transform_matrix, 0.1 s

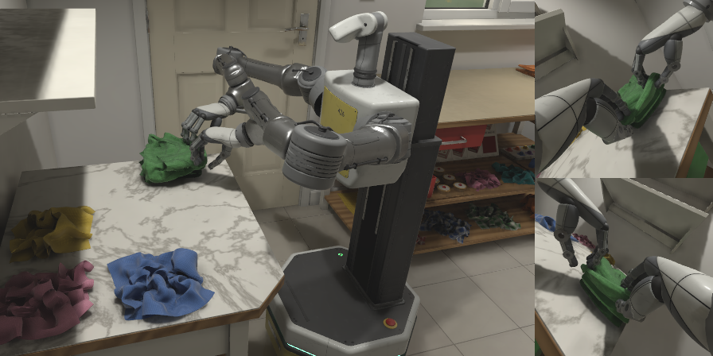R 521 -118 858, 49 23 -84, 76 36 54, 14, tips 17 40 131, 24 70 135, 6 70 135, -11 70 131. L 514 3 860, 33 -24 -91, -75 52 -41, 18, tips 16 -33 134, 25 -68 135, 7 -67 135, -11 -68 131. Base. Camera 743 1146 1457, -30 -82 -49, -95 31 5
right matrix: -0.426 0.760 0.491 0.521 0.905 0.357 0.232 -0.118 0.002 0.543 -0.840 0.858; gripper: 0.014; thumb: 0.017 0.040 0.131; index: 0.024 0.070 0.135; middle: 0.006 0.070 0.135; ring: -0.011 0.070 0.131
left matrix: -0.575 -0.748 0.332 0.514 -0.818 0.522 -0.242 0.003 0.008 -0.411 -0.912 0.860; gripper: 0.018; thumb: 0.016 -0.033 0.134; index: 0.025 -0.068 0.135; middle: 0.007 -0.067 0.135; ring: -0.011 -0.068 0.131
base: 0.000 0.000 0.000

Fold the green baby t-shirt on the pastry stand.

right matrix: -0.425 0.778 0.462 0.516 0.905 0.363 0.223 -0.120 0.006 0.513 -0.858 0.856; gripper: 0.041; thumb: 0.013 0.016 0.134; index: 0.024 0.075 0.135; middle: 0.006 0.075 0.135; ring: -0.011 0.074 0.131
left matrix: -0.575 -0.752 0.321 0.512 -0.818 0.524 -0.237 0.005 0.010 -0.399 -0.917 0.861; gripper: 0.022; thumb: 0.016 -0.032 0.134; index: 0.025 -0.070 0.135; middle: 0.006 -0.070 0.135; ring: -0.011 -0.069 0.131
